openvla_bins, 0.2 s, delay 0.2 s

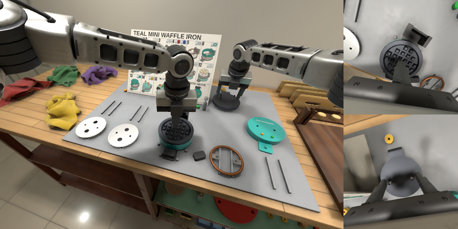R 255 -87 617, 6 58 81, 96 19 -21, 78. L 13 32 454, 0 74 67, 100 1 -1, 0. Base. Head 1 42. Camera 407, 0 -74 -67

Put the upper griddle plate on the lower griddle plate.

129 128 129 128 128 128 181 128 128 128 128 128 128 0 128 128 128 128 128
